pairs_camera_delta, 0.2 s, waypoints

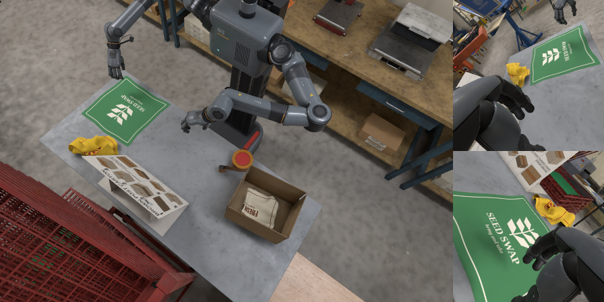R -582 -435 1477, -6 42 91, -10 90 -42, 50, tips 17 14 124, 27 80 125, 6 80 124, -16 80 121. L -131 -109 1170, -5 41 91, 99 16 -1, 50, tips 17 -14 124, 27 -80 125, 6 -80 125, -16 -80 121. Base. Camera 1299, 7 -42 -91

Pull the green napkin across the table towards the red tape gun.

R: position x=-1 y=+1 z=+4 rotation rx=+0.0 ry=-0.1 rz=-0.5 grip=-1 thumb thumb_x=+0 thumb_y=+0 thumb_z=+0 index index_x=+0 index_y=+0 index_z=+0 middle middle_x=+0 middle_y=+0 middle_z=+0 ring ring_x=+0 ring_y=+0 ring_z=+0 | L: position x=-33 y=-30 z=+21 rotation rx=-0.1 ry=-1.4 rz=-1.9 thumb thumb_x=+0 thumb_y=+0 thumb_z=+0 index index_x=+0 index_y=+0 index_z=+0 middle middle_x=+0 middle_y=+0 middle_z=+0 ring ring_x=+0 ring_y=+0 ring_z=+0 | base forward=+0 left=+0 turn_left=+0.0
